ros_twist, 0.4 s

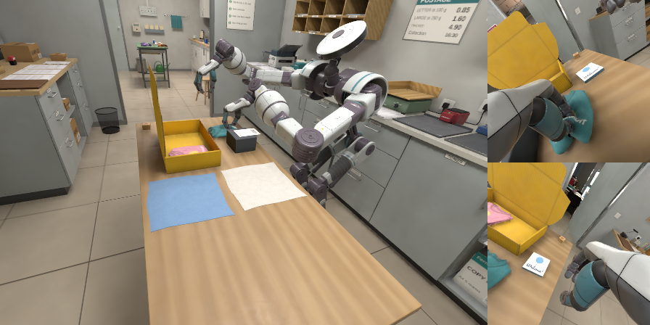R 779 -329 178, 1 0 -100, 100 1 1, 31, tips 22 32 153, 30 84 155, 6 84 155. L 709 -92 36, 11 0 -99, -99 0 -11, 0, tips 21 -50 151, 31 -70 155, 6 -68 154. Base. Camera 1143 1017 525, -37 -77 -52, -92 39 7

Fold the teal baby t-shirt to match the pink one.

right_twist: {linear: {x: -0.004, y: 0.005, z: -0.002}, angular: {x: 0.02, y: -0.02, z: 0.03}}
right_gripper: {position: 0.033}
right_thumb: {thumb_x: -0.001, thumb_y: -0.002, thumb_z: 0.000}
right_index: {index_x: 0.000, index_y: 0.000, index_z: 0.000}
right_middle: {middle_x: 0.000, middle_y: 0.000, middle_z: 0.000}
left_twist: {linear: {x: -0.009, y: -0.002, z: 0.000}, angular: {x: 0.00, y: 0.00, z: 0.00}}
left_gripper: {position: 0.010}
left_thumb: {thumb_x: -0.007, thumb_y: 0.067, thumb_z: 0.024}
left_index: {index_x: 0.001, index_y: -0.046, index_z: 0.016}
left_middle: {middle_x: 0.000, middle_y: -0.026, middle_z: 0.007}
cmd_vel: {linear: {x: 0.000, y: 0.000}, angular: {z: 0.000}}
